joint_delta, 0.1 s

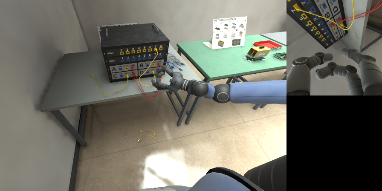R joints 90 80 -121 135 18 -15 -71, 689 -231 1043, 77 62 -17, -49 41 -77, 0, tips 0 -15 162, 15 30 178, -15 -25 119. Torso joints 680. Base. Head -14 46. Camera 132 -27 1496, 67 -16 -72, -24 -97 0

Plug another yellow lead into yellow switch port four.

R512503499503491498507500t500500500i500500500m500500500 T472 B500500500 E500500
